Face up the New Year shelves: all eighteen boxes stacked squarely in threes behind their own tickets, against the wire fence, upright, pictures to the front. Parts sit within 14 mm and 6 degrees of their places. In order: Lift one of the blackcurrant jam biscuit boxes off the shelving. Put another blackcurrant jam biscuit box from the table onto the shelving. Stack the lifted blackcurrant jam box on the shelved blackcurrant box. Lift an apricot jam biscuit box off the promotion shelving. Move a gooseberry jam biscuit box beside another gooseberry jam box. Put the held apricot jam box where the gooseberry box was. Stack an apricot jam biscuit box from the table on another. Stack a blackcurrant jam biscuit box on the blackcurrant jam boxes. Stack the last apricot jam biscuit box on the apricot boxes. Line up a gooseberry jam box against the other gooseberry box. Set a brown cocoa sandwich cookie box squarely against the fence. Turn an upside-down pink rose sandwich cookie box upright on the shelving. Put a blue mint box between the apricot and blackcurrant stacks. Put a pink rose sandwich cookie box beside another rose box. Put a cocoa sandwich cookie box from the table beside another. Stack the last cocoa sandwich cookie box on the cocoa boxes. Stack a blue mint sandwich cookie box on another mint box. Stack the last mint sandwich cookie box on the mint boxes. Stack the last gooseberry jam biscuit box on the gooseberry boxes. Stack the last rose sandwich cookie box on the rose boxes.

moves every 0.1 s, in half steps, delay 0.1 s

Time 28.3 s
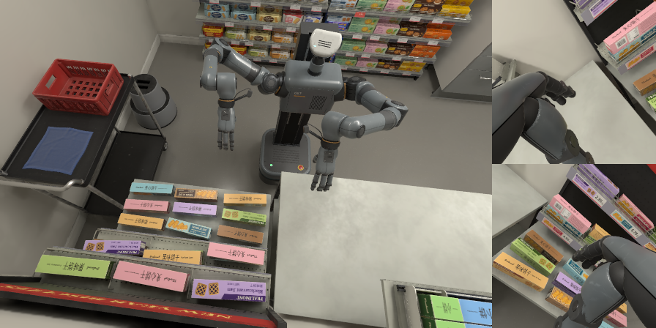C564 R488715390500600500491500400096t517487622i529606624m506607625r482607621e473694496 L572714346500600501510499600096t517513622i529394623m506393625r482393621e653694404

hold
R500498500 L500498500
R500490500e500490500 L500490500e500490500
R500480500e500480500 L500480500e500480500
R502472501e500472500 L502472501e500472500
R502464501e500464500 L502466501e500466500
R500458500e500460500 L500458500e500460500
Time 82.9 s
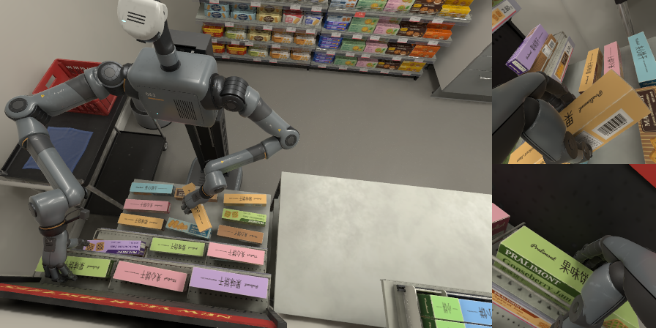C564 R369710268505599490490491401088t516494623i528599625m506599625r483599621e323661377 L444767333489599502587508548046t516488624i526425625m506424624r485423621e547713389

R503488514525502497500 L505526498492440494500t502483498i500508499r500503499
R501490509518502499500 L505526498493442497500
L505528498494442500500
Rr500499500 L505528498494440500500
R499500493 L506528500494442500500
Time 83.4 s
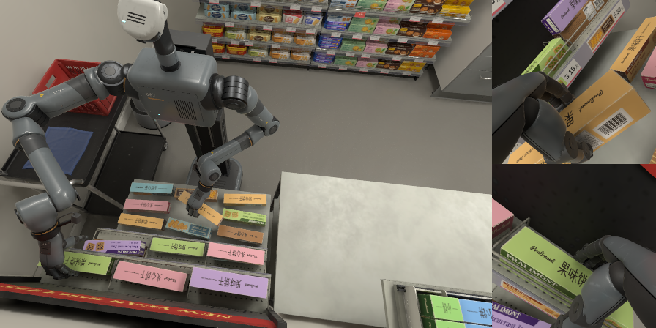C564 R369707271507600507488508401089t516494623i528600625m506600625r483600621e326657373 L446775331493599492549510586046t517488624i526425625m506424624r485424621e529727415

R499498482 L506526502493444501500
R499498482 L504520500496456500500
R498498488 L503514499497470501500
R499500493 L503508499498484499500
R500500496t500503500i500498500m500498500r500498500
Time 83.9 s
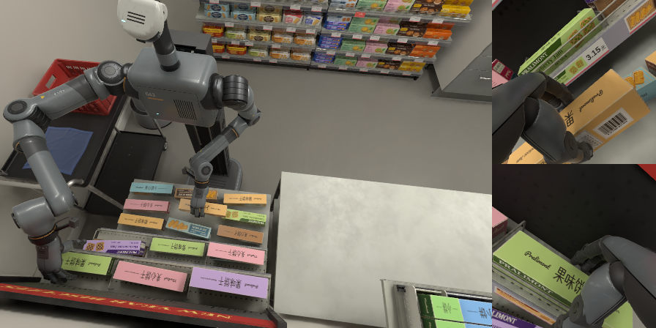C564 R369707268506600507488508401088t516494623i528599625m506599625r483599621e328657371 L447780331496599486512514598046t517488624i526425625m506424624r485424621e509730431

R500500496t500509500i499492500m500492500r501492500
R500498496t500512500i499489500m500489500r501489500
Rt500512500i499489500m500488500r501489500
R502500496t500512500i499489500m500488500r501489500
Rt500512500i499489500m500488500r501488500
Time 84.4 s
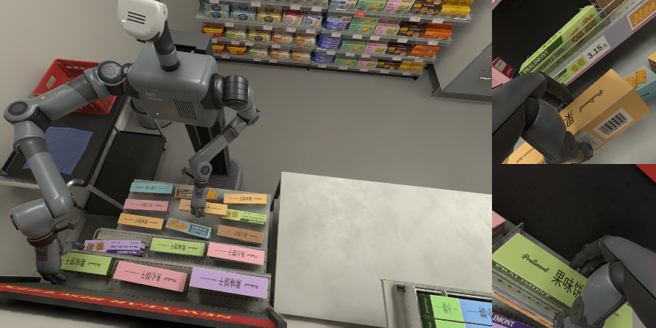C564 R369707266506600507488508401063t517507624i527586625m506587625r484587621e328657370 L447780331497599486511514598046t517488624i526425625m506424624r485424621e508730432

R500500500t500511500i499489500m500488500r501488500
Rt500505500i500497500m500499500r500495500
Rt501502499m500500499r500499500
Rt501509499i500497499m500499499r500498499
R501496503t501514498i500493499m500496499 Lt500483498i500508499r499502500
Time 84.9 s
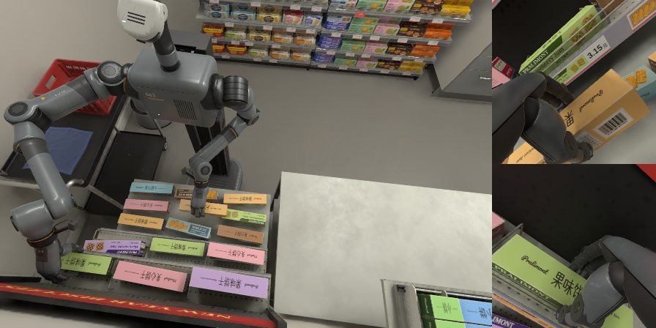C564 R369707266506600507488508401049t517514623i527580625m506580625r485579621e329658370 L447780331497599486511514598046t517488624i526425625m506424624r485424621e508730432

R500480504493500501500t501512499r500497499
R502458510486500503500t501515498i499490499m500492499
R508436518484500502500i499490499
R519424527485500500500t501515498e481472529
R547440548489500500500i499490499e485472526
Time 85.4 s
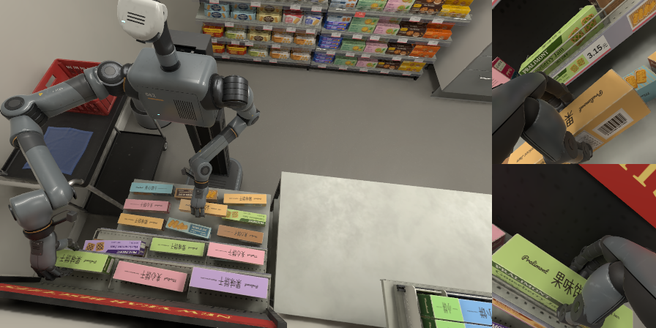C564 R370698268505600497488498401046t517516624i526578625m506579625r485579621e326656373 L447780331497599486511514598046t517488624i526425625m506424624r485423621e508730432

R576466567e490480518
R593500567
R600526557502498501500
R600550546504498502500
R596562536506500502500
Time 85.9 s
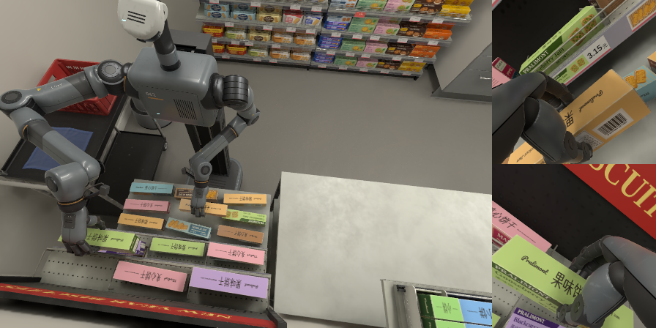C564 R391695284505600494489495401046t517516624i526578625m506578625r485578621e325653376 L447780331497599486511514598046t517488624i526425625m506424624r485423621e508730432

R592568528506500500500e535528454
R592572523e540532452
R590578518504500500500e549536449
R587584515507500499500
R581588508507500499500
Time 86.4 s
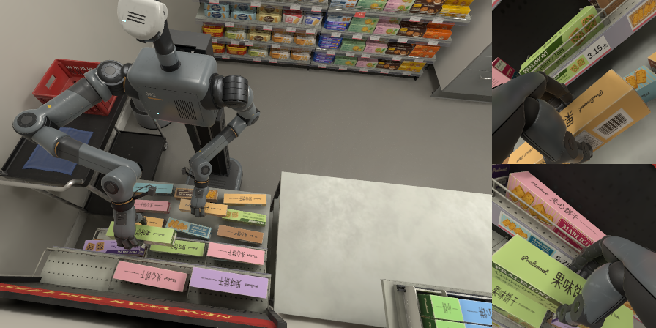C564 R416715290504600499489499401046t517516624i526578625m506578625r485578621e335661363 L448780331497599486511514598046t517488624i526425625m506424624r485423621e508730432

R574590499507500499500
R561596489508500497500
R547594481508500497500e555546477
R526574480505500498500e541530485
R512548481503500499500
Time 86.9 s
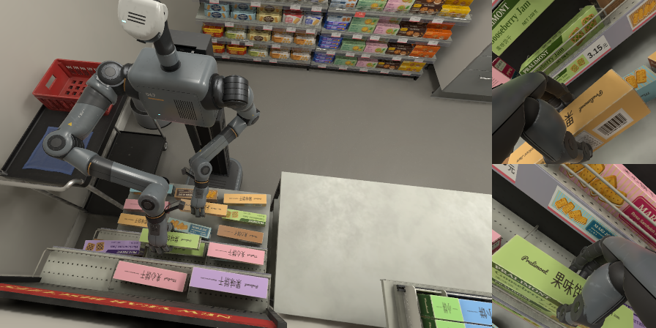C564 R433740288505600506489507401046t517516624i526578625m506578625r485578621e351675354 L448780331497599486511514598046t517488624i526425625m506424624r485423621e508731432

R502524490
hold
hold
R500498500
R500500500 L500498500502502501500
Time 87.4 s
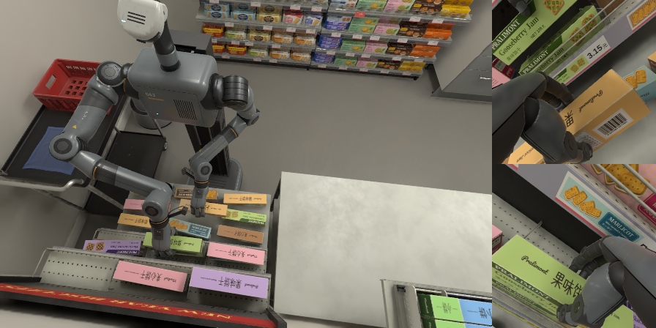C564 R433744287506600507488508401046t517516624i526578625m506578625r485578621e354677353 L447780331497599486511514598046t517488624i526425625m506424624r485423621e508730432

R502510496 L499494502503512499500
R500520494 L496488505505522498500
R500526494498500499500 L494480508510538496500
R499524493 L494476510512550496500
R500520496 L495472511514556497500
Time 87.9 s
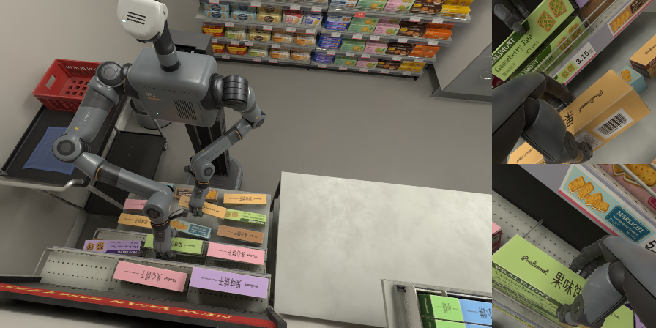C564 R434749285506600506489507401046t517516624i526578625m506578625r485578621e356680353 L446777332497600492533508594046t517488624i526425625m506424624r485423621e514731427

R501514498t501512498i500493499m500495499r500499500 L495472511515556500500
Rt500504500i500498500m500498500 L494470508514558502500e579474409
R499498502t500499500i500501500m500501500r500501500 L494470508513558505500
R500496504t500499500i500501500r500502500 L496468509511558509500
R500494504t500499500i500502500m500502500r500502500 L496470509509558510500
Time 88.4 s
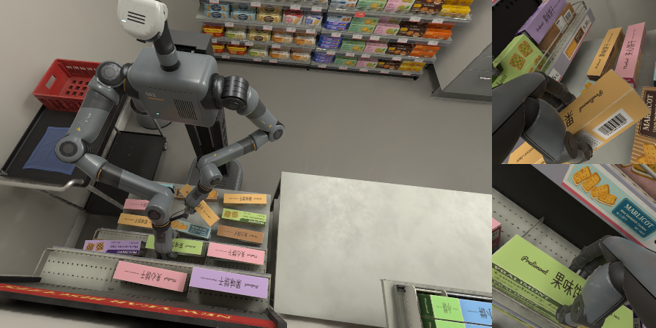C564 R434751285506600506489507401049t516513624i526579625m506579625r485579621e356681353 L445770336494600506576500565046t517488624i526425625m506424624r485423621e534725406

R500480504t500498500i500502500m500502500r500503500 L495470507506558511500
R500462506501500498500t500495500i501506500m500506500r499506500 L497470503505558513500
R502446520503498499500t500492500i501508500m500508500r499508500e483470499 L497468501503558514500
R507440535505490498500t500498500i500502500m500502500r500501500e478464502 L496470500502558516500e512468436
R512454533513472495500t500496500i500504500m500504500r500504500 L496472500500556515500
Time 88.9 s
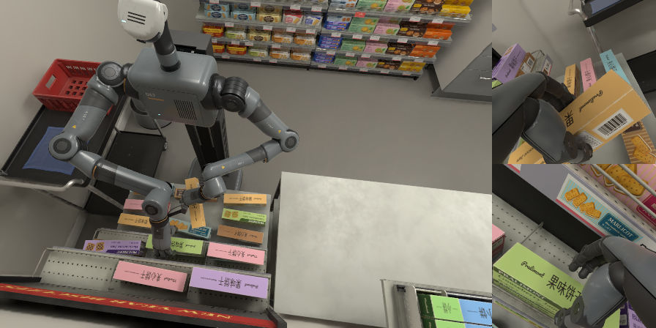C564 R434742288507600507490508401062t516507624i527586625m506586625r484587621e354678353 L443762338489598514598509516046t517488624i526425625m506424624r485423621e546713385

R512468524521456491500t500493500i501507500m500507500r499506500 L495470496498556516500
R510480524524448488500i501507500 L496472494496556516500
R511486526523444486500 L494472493496554516500
R509494536520442482500 L495478496495544511500
R503498545514442482500 L497484497497530507500
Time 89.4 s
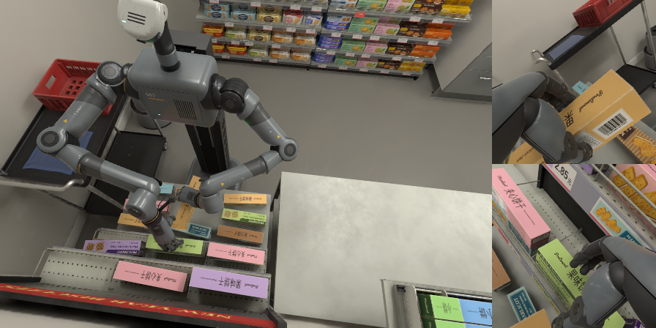C564 R437736297508595529534525409076t516501624i528592625m506593625r483592621e348672354 L442755337483597518591522466046t517488624i526425625m506424624r485423621e543709371

R499506554507444483500 L498492499498514504500
R494512560502442484500
R490520565500442485500e474514522
R488522564497446486500e476514520 Li501508499r499502500
R490520554496456490500 Li501508499r499502500
